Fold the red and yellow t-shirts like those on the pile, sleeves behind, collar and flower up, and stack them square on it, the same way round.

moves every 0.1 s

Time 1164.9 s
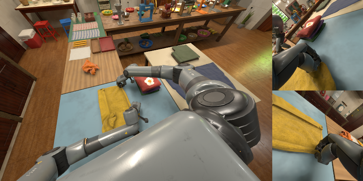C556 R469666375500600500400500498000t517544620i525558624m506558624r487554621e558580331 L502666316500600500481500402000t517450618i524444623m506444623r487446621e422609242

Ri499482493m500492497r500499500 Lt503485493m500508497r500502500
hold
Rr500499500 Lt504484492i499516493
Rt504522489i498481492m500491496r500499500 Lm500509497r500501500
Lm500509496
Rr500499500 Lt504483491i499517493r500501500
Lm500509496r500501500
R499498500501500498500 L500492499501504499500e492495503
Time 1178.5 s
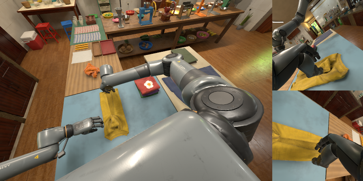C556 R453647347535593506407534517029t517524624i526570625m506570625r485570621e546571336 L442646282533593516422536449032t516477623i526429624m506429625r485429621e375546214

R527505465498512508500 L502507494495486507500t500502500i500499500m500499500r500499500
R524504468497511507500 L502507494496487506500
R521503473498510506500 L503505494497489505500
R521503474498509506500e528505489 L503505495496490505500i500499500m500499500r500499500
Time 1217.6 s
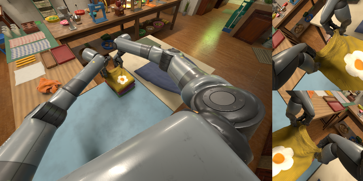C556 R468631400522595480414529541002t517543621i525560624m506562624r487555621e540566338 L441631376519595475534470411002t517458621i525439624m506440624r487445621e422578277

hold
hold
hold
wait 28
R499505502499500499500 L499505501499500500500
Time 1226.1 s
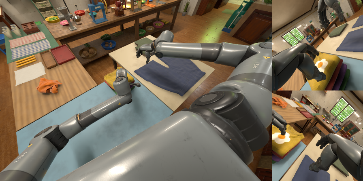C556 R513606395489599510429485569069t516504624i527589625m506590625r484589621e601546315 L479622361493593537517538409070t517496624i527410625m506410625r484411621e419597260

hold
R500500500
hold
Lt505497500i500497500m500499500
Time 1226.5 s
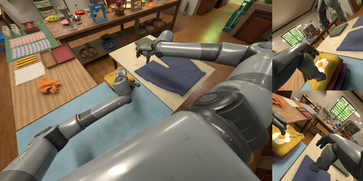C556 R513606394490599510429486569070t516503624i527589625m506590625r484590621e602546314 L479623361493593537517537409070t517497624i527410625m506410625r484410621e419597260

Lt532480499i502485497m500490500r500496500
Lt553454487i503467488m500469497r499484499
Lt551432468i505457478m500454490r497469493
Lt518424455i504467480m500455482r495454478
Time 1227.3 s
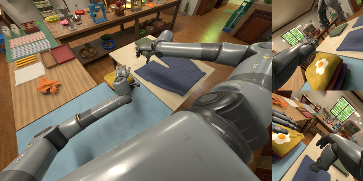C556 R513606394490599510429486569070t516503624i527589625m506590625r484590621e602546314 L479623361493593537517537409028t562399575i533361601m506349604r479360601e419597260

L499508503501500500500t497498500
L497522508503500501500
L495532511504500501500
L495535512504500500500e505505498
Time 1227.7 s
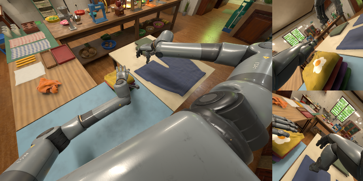C556 R513606394490599510429486569070t516503624i527589625m506590625r484590621e602546314 L477631364492591540517541410028t559397574i533358597m506347602r478356597e421599259

L495535512505500500500t496499500e507504500
L495535513505500501500e510504500
L496530509t496498500e510504500
L498520504502500500500t494497500e506503500
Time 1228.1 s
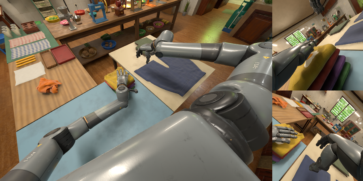C556 R513606394490599510429486569070t516503624i527589625m506590625r484590621e602546314 L475646370491589545517546413028t558397574i533358597m506347602r478356597e425600259

L500513501t498499500
L500511499t502501500
L500511499t502501500
L500512500
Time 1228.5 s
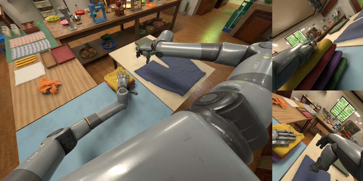C556 R513606394490599510429486569070t516503624i527589625m506590625r484590621e602546314 L475651370491588546517547413028t557397574i533358597m506347602r478356597e427601259

L500512500
L500511500
L500508499
L500504499
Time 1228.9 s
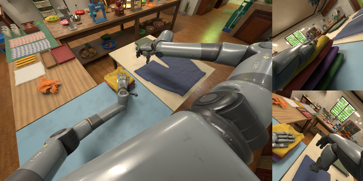C556 R513606394490599510429486569070t516503624i527589625m506590625r484590621e602546314 L475656370491588546517547413028t558397574i533358597m506347602r478356597e428602259

hold
hold
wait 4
L499500501
hold
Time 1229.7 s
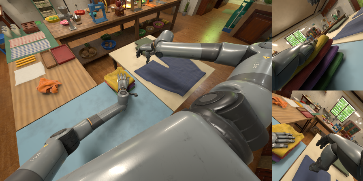C556 R513606394490599510429486569070t516503624i527589625m506590625r484590621e602546314 L475656370491588546517547413028t558397574i533358597m506347601r478356597e429602259

hold
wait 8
L500491500
L500482500
L499478500
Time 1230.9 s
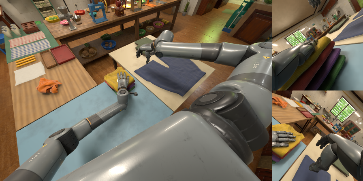C556 R513606394490599510429486569070t516503624i527589625m506590625r484590621e602546314 L475652370491588546517547413028t558397574i533358597m506347601r478356597e427602258

L500478499e491495502
L500478500e491494503
L499478499e492495501
R500500500 L496477488498499500500e487498494
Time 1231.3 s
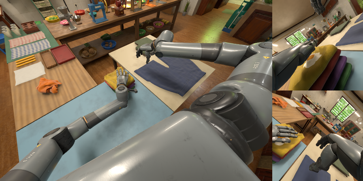C556 R513606394490599510429486569070t516503624i527589625m506590625r484590621e602546314 L475643370491588546517547413028t558397574i533358597m506347601r478356597e424600259

L492475477497499499500e480500488
L490474473497499499500e479500485
L489473473497498500500e481499486
L490473472497498500500e483498487
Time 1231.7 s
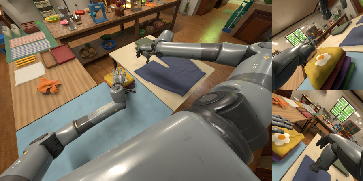C556 R513606394490599510429486569070t516503624i527589625m506590625r484590621e602546315 L471633360492590543519543412028t558397574i533358597m506347601r478356597e415600253

L489476472497498500500e483498485
L481484469497498500500e480498479
L472494466497497499500e476499471
L467498464497497499500e474497466
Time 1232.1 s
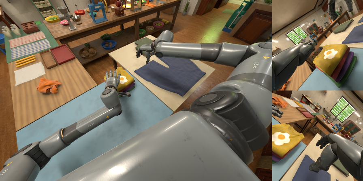C556 R513606394490599509429486569070t516503624i527589625m506590625r484590621e602546314 L462624345491592538522539411028t558397574i533358597m506347601r478356597e405599243

L466498464497497499500e475494464
L467498465497497500500e477491463
L468499465497497500500e478488462
L468499465497497499500
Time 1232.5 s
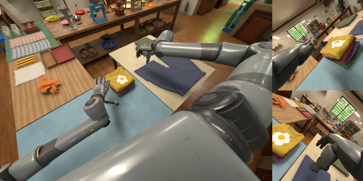C556 R513606394490599510429486569070t516503624i527589625m506590625r484590621e602546314 L448623329490593534526535410028t558397574i533358597m506347601r478356597e395595227

L468499465497497499500
L468498465497497500500
L470498467497497500500e484473462
L482499480
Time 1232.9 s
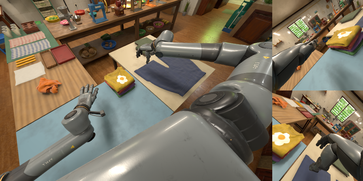C556 R513606395490599510429486569070t516503624i527589625m506590625r484590621e602546315 L434622313490595530531531410028t558397574i533358597m506347601r478356597e387585208

L495500494
L500501500499500500500
hold
hold
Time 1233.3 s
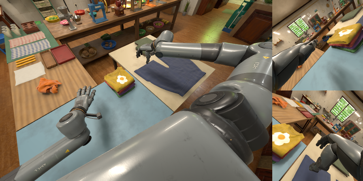C556 R513606394490599509429486569070t516503624i527589625m506590625r484590621e602546314 L433622311490595529531530410028t558397574i533358597m506347601r478356597e386584206

hold
hold
hold
hold
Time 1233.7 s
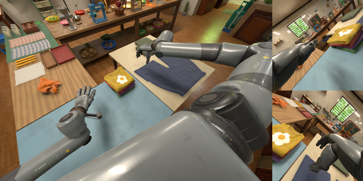C556 R513606394490599510429486569070t516503624i527589625m506590625r484590621e602546315 L433622312490595529531530410028t558397574i533358597m506347601r478356597e386584206

hold
hold
hold
hold
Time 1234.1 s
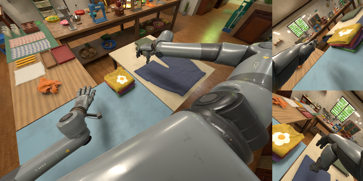C556 R513606394490599510429486569070t516503624i527589625m506590625r484590621e602546315 L433623312490595529531530410028t558397574i533358597m506347601r478356597e386584206

hold
hold
hold
hold
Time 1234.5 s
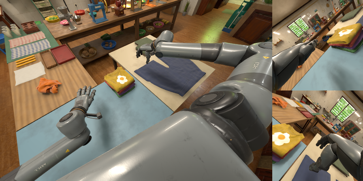C556 R513606394490599510429486569070t516503624i527589625m506590625r484590621e602546314 L433623311490595529531530410028t558397574i533358597m506347601r478356597e386584206

done
